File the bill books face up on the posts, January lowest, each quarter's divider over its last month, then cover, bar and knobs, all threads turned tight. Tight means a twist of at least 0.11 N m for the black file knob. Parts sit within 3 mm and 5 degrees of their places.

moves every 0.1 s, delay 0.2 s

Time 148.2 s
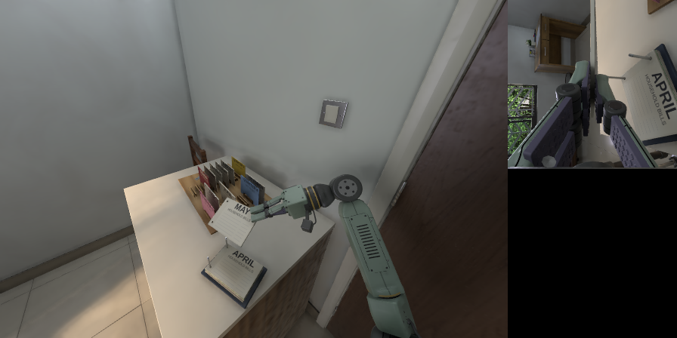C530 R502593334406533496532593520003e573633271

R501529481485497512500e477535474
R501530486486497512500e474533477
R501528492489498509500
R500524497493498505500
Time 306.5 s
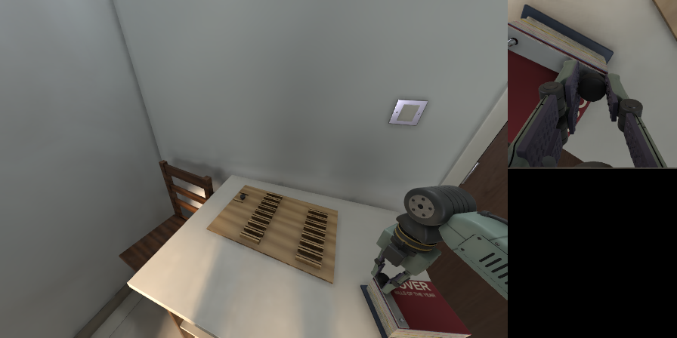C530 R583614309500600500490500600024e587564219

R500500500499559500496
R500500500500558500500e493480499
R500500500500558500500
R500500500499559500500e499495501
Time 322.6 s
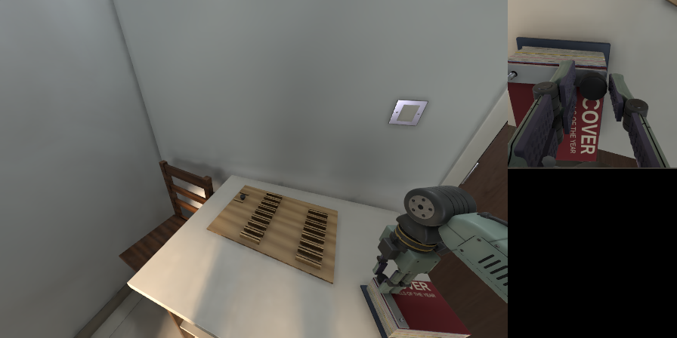C530 R583613309500600500481500598032e588566220

R500500501501444500500e499496499
R500500500501444500500e499498499
R500500499500447500500
R500500500500466500500
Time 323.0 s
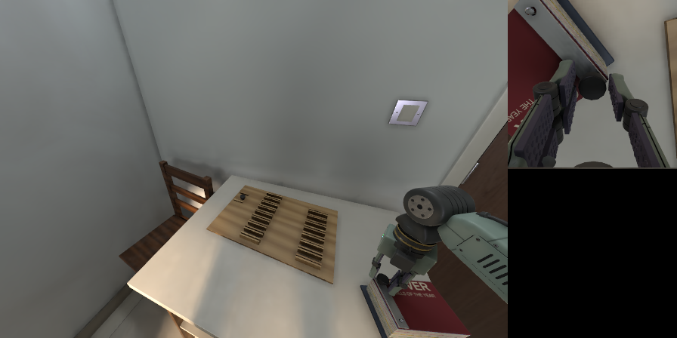C530 R583613309500600500410500544032e588567220

R500500500500487500500
R500500500
hold
hold
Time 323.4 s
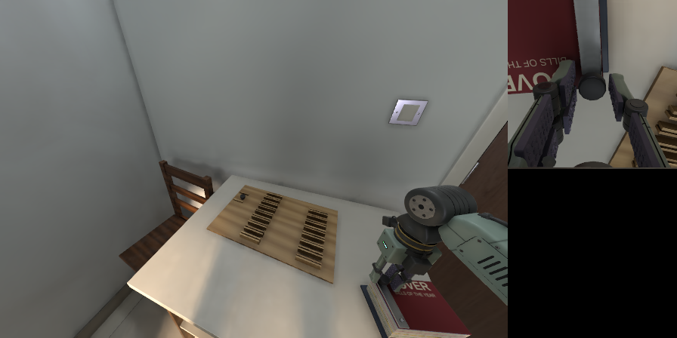C530 R583613309500600500401500515032e589570220

hold
R500501500
hold
hold
hold
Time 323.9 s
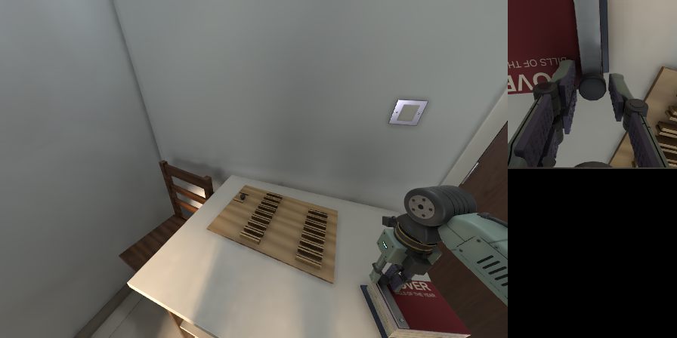C530 R583613309500600500401500515032e589570220

R500500500500523500489e498491497
R500500500500546500500
R500500500500557500500e496483497
R500500500500557500500
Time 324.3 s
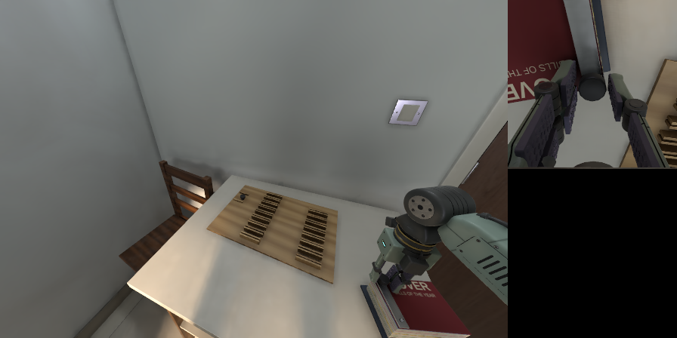C530 R583613309500600500416500554024e588567220

R500500500500559500500e495482498
R500500500500559500496
R500500500500558500500e494480499
R500500500500559500500
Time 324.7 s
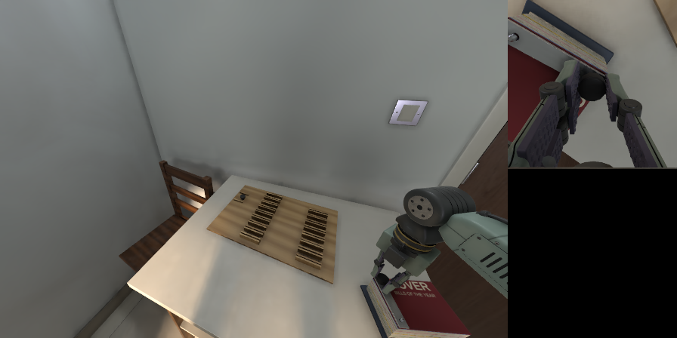C530 R583613309500600500473500596023e587561219

R500500500500558500500e493479499
R500500500500557501500e498494501
R500500500500559501500
R500500500500559501500e500501499
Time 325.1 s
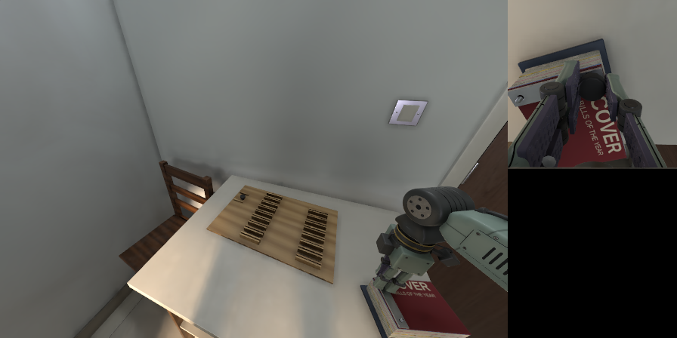C530 R583614309500600500554500584023e584554218

R500500499499558500500e500500500
R500500500499559500500
R500500500500558500500e501502500
R500500500500558500500
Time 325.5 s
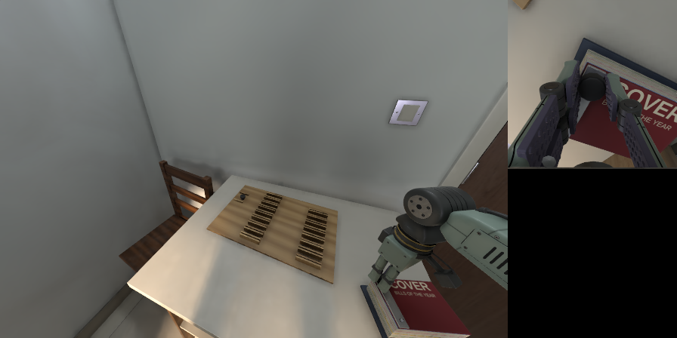C530 R583614309500600500600500506023e584553219

R500500500500558501500e501503499
R500500500500558501500
R500500500500559500500e501502500
R500500500500558500500e501503500
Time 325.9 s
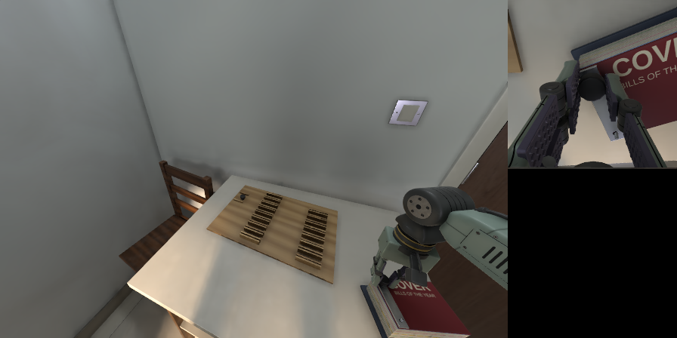C530 R583614309500600500578500438023e584553218

R500500500500559500500
R500499500500559500500e500501499
R500499500500558500500
R500499500500558500500e502505500
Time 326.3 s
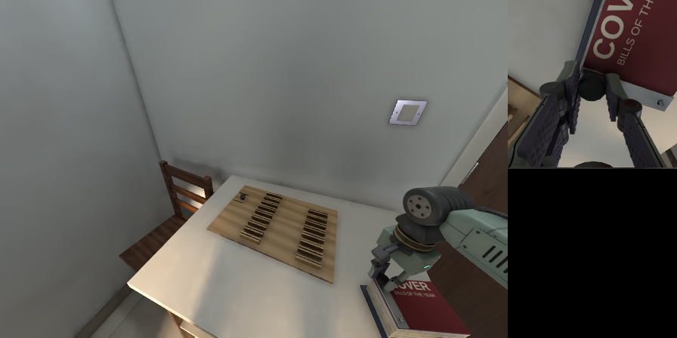C530 R583614309500600500506500400023e584553219

R500499500500559500500
R500499500500555500500
R500499500500542500500
R500499500500527500500
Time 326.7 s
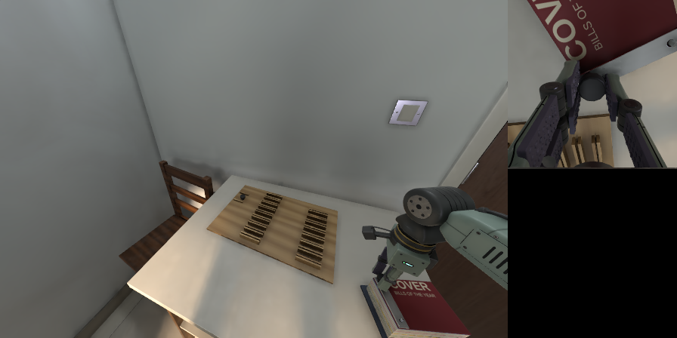C530 R583614309500600500431500428023e584552218

R500499500500517500500
R500499500500513500500
R500499500500512500500
R500499500500511500500e497493500
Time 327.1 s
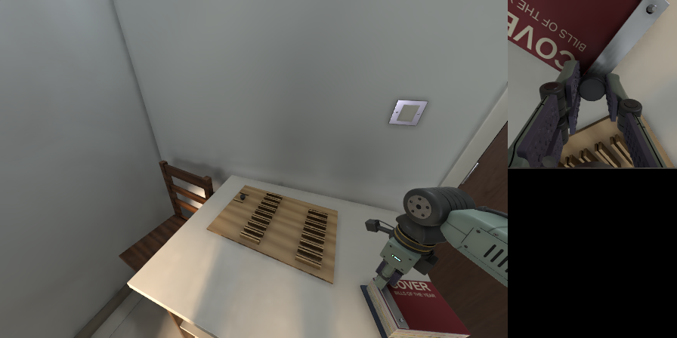C530 R583614309500600500412500453023e583550218

R500499500500510500500
R500499500500509500500
R500499500500506500500
hold
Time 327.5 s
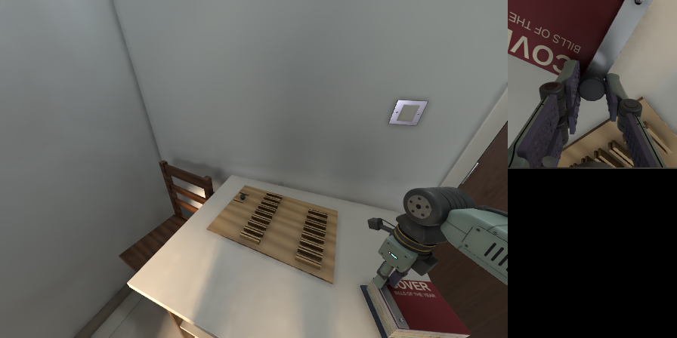C530 R583614309500600500407500464024e582548218

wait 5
R500498500
hold
hold
R500498500500501500510
R500498500500501500508
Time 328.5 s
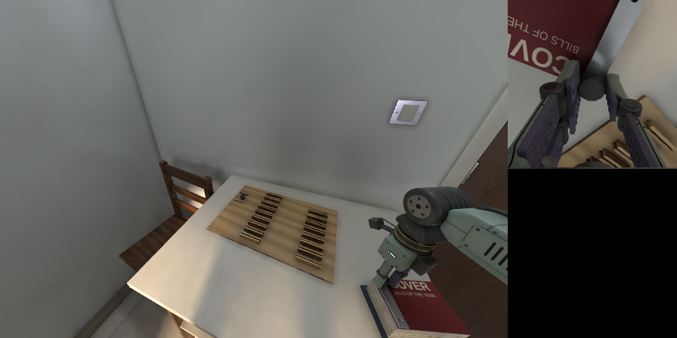C530 R583614309500600500406500466023e582548218

R500499500
hold
R500501500500488500500
R500500500500465500500e505513499
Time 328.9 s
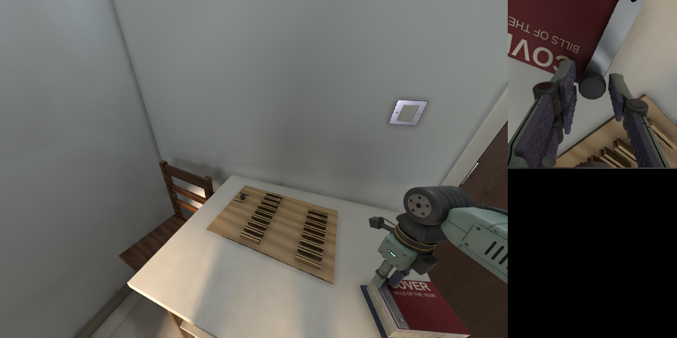C530 R583613309500600500406500466032e582547219

R500500500500448500500
R500500500500443500500e508520500
R500501500500443500500
R500500500500442500500e506518500
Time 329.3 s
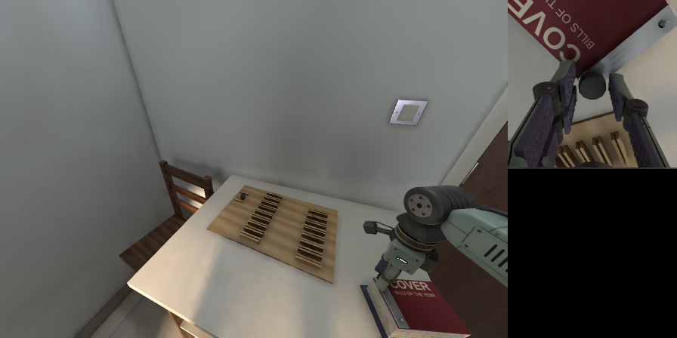C530 R583613309500600500443500418032e584554218

R500500500500442500500
R500500500500442500500e505517502
R500500500500442500500
R500500500500441500500e505517504
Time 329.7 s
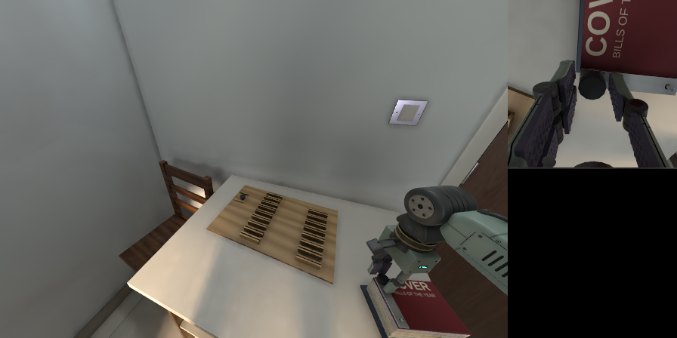C530 R583613309500600500522500403032e587562219

R500500500500443500500
R500501500500442499500e500500500
R500501500500443500500e499495500
R500499500500443500500
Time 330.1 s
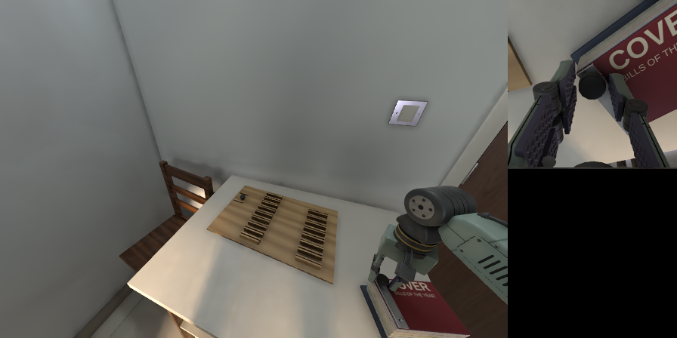C530 R583614309500600500588500452032e588568220

R500500500500442500500e500500500
R500501500500442500500e499496498
R500499499500441500500e500501500
R500500500500442500500e500500499
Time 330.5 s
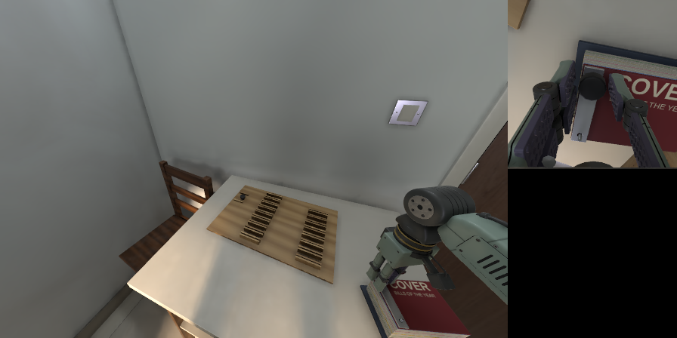C530 R583613309500600500591501542032e588567220

R500492501500454500510e498489499
R499477501500475500500e497482502
R493472507500488500500e499484509
R483479518500487500500e503489521
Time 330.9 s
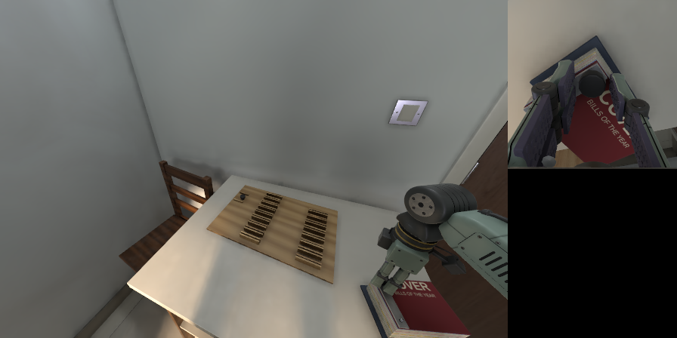C530 R583609309500600500558501582040e588564220

R473489528500482500500e506495531
R470495532500481500500e506497537
R467497535500480500500e505497541
R464498538500480500500e503496546
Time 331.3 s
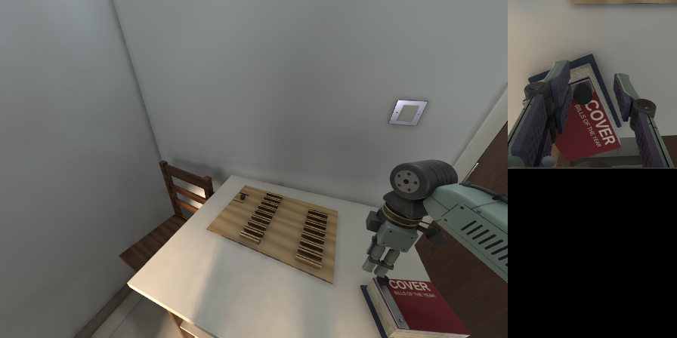C530 R572603320500600500534501594042e589561232

R461499539501480500500e500497549
R461500540501481500500e497497551
R461500541501481500500e494498552
R460500542500481500500e490497554
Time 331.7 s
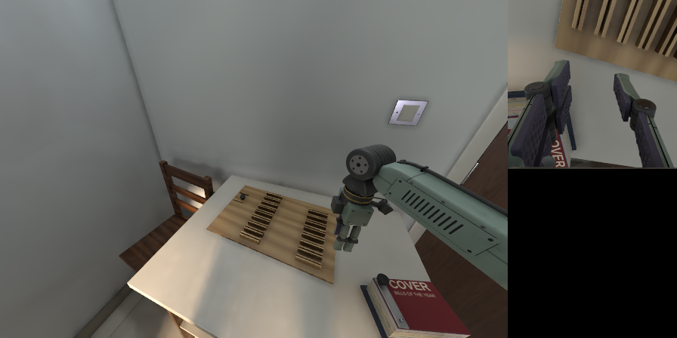C530 R556603337500600499506501600042e590559252

R459501543500482501500e487499554
R460502542501482501500e484500552
R461502541501482500500e481502550
R460503541501483500500e477501549
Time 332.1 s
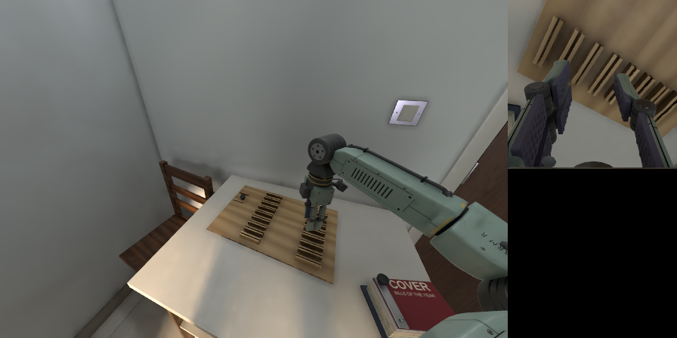C530 R541603352500600499483501599042e584558275

R459504543501483500500
R460505543501482500500
R460506542501482500500
R460507542501482501500e466505542
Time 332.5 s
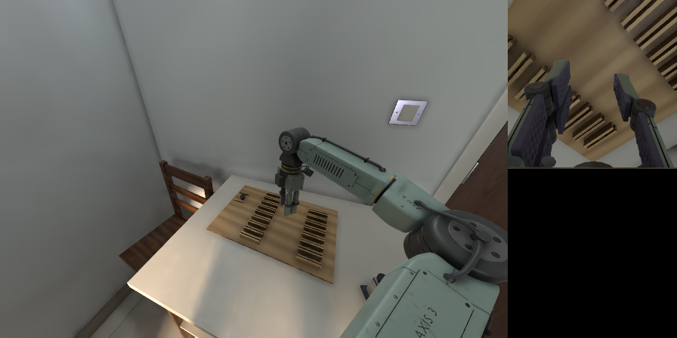C530 R522604372500600499456501590042e573559296

R460508542501481500500e462504540
R461508542501481500500e459505538
R462510541501481500500e458508534
R463512540501480500500e456509531
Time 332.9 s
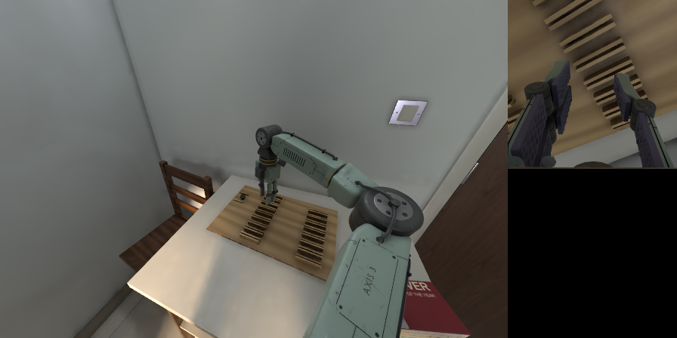C530 R508607387500600499436501577042e557562314

R465514537502480500500e456508528
R467514535502480501500
R473514531501482500500
R478514525501483500500
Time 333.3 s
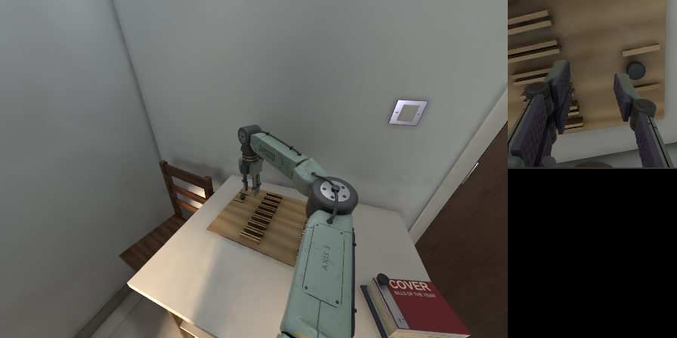C530 R491613404499600499415500552042e538565326

R485512518501487500500
R495506508
hold
R501500500
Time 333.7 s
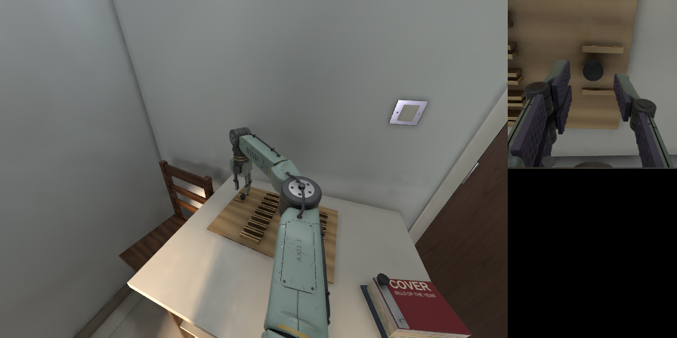C530 R486617410500600499408500539042e526568331

hold
R500507501500497500494
R501518502501491500500
R501527502501489500500
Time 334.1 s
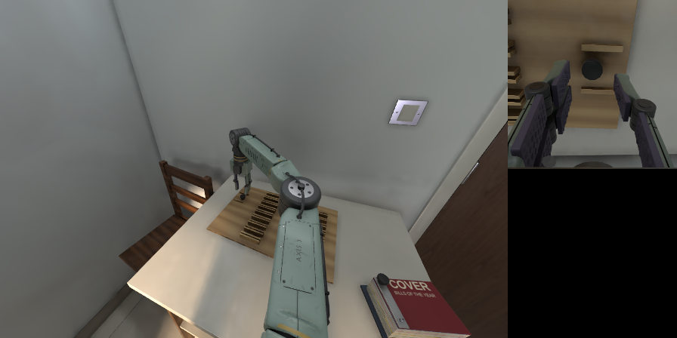C530 R486619410500600500407500536039e526569331

R501526501500492500500e504510500
R500522500500495500500
R500516500
R500511500
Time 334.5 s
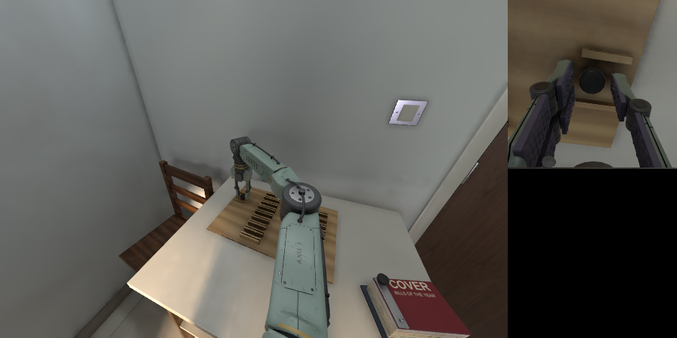C530 R486628411500600500404500526036e528573331

hold
R500503500500500500464
hold
hold
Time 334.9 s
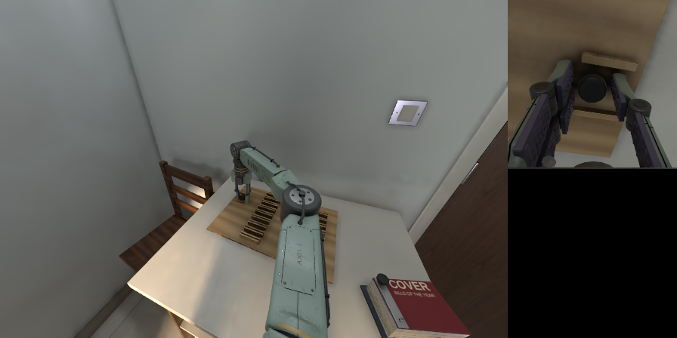C530 R486630411500600500403500526035e528575331

hold
hold
hold
hold
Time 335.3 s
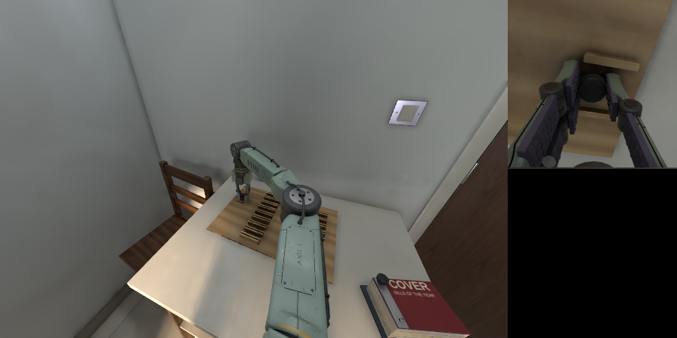C530 R486630411500600500403500526023e528575331

hold
R498500500
R498489500
R500476499
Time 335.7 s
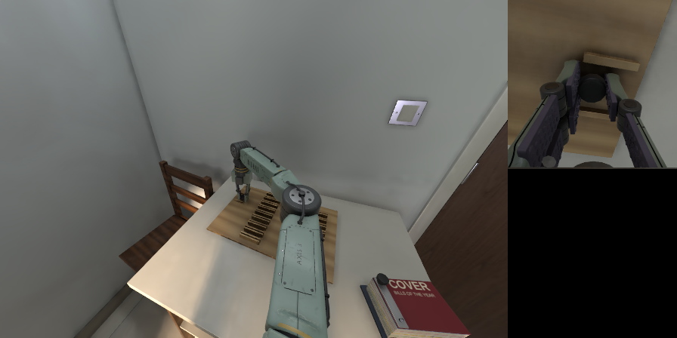C530 R486630411500600500403500526023e528575331

R508465489
R517464478e529478486
R527472467e543483481
R533480459499499500500e551488474
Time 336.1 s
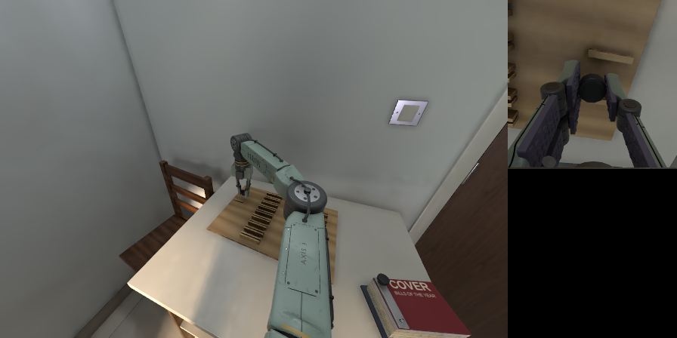C530 R490617405500600501403500526022e534569328

R535487456e552493470
R535489456e547494468
R535491455e544496466
R536492454499499500500e543496462
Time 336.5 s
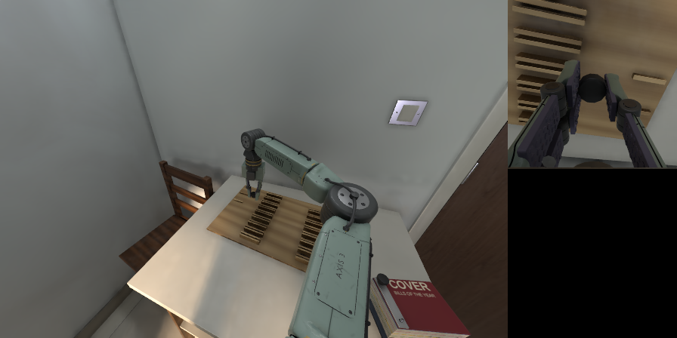C530 R504611387500600501403500525022e555565316

R535493455
R535495455
R535496455e533501458
R536496455e531499454
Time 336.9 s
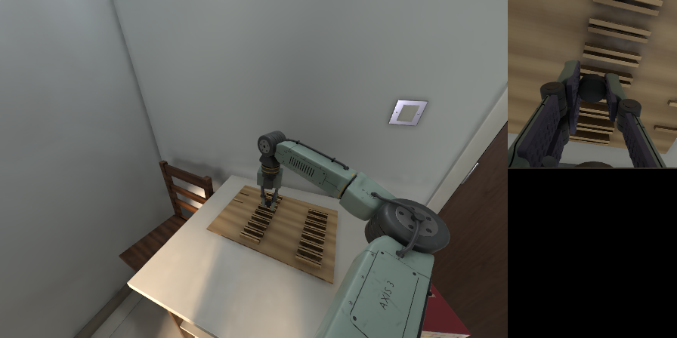C530 R519608368500600502403500524022e572564300

R536497454499499500500e528500452
R535497455e523489447
R536498454e520489444
R535498455e517496445
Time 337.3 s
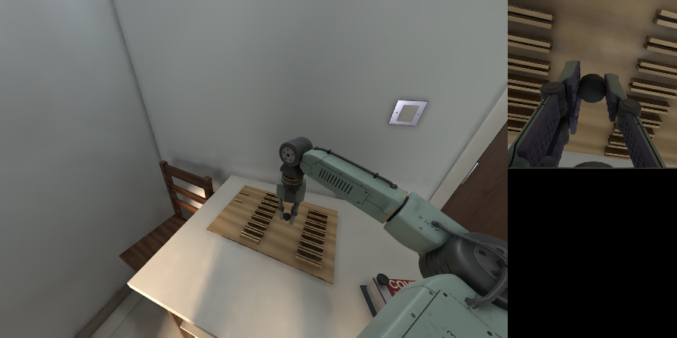C530 R534607350500600502403500523022e584563279

R536500455499499500500e515505445
R536500454e512508444
R536500455e506499441
R535500455e501494438
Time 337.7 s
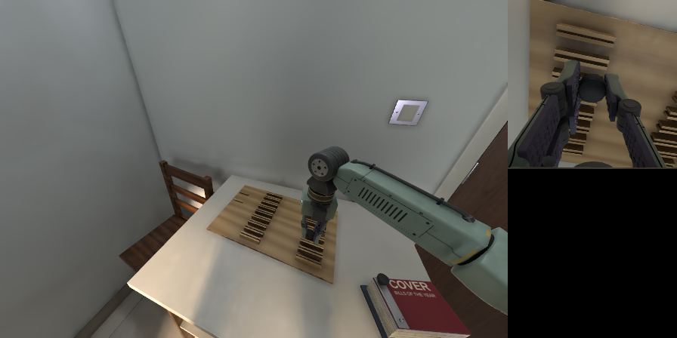C530 R548606331500600501403500522022e590563255

R535501456499499500500e498499441
R535501455e496509443
R536502455e493513445
R535503456e490515448
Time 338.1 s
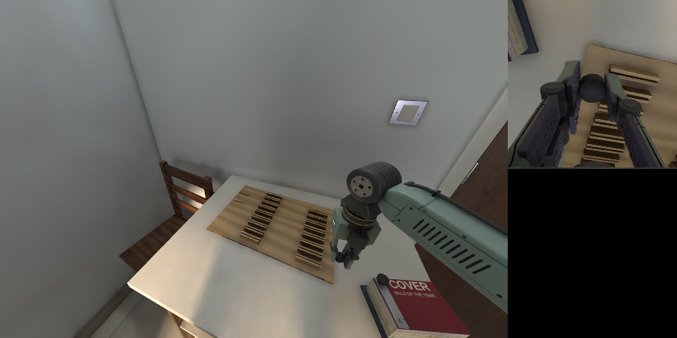C530 R563607312500600501402500521022e590564230

R535504456499499500500e487514452
R533505458e483507452
R528504465e481494460
R521503473e484494470
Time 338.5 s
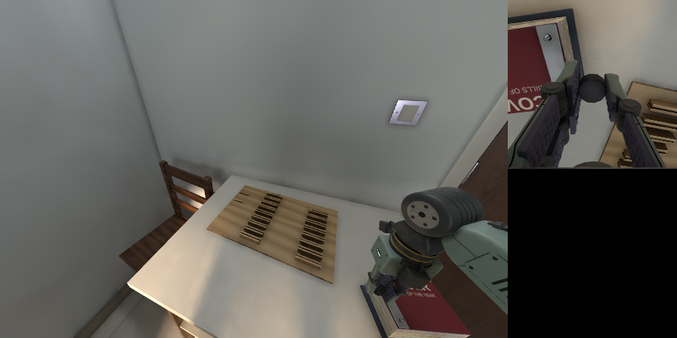C530 R577609294499600501402499521022e584569208

R511502486
hold
hold
hold
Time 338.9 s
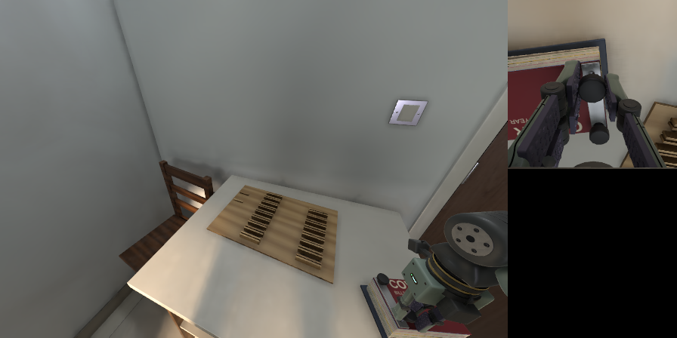C530 R581609289500600500402500521022e580568200

hold
hold
hold
R500501501
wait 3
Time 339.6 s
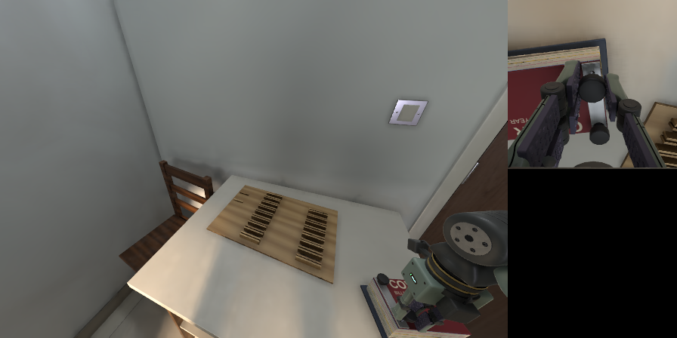C530 R581610289500600500402500521022e580568201

R501503499
R501506499
R501507500
R500508500
R500508500
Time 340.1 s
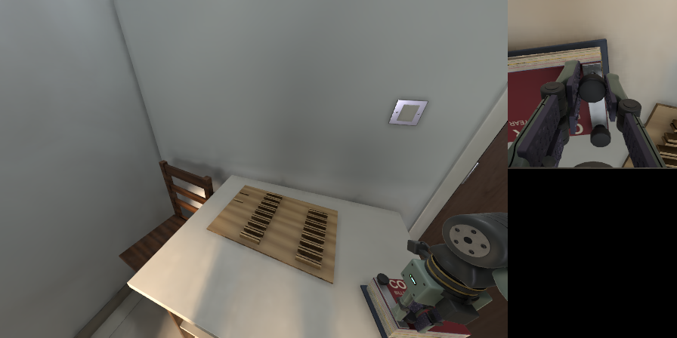C530 R581611289500600500402500521022e580569200

R500507500
R500504500
hold
hold
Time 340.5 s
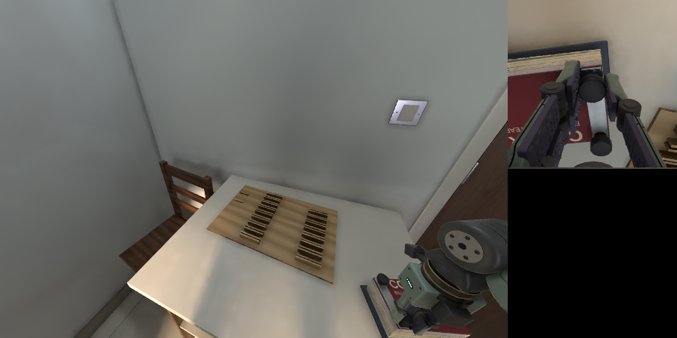C530 R581614289500600500402500521022e581571200

R500503500500522500507e497491498
R500503500500545500500
R500503500500557500500e494480496
R500503500500557500500
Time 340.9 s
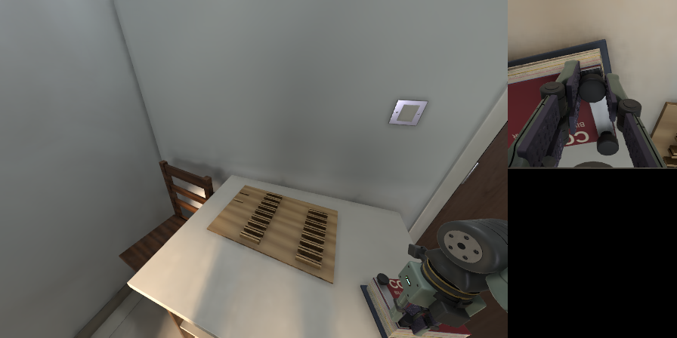C530 R581614289500600500413500549023e580567200

R500503499500558500500e493480497
R500503499500558501500e492479498
R500503499500558501500e491477498
R500503499500557500500
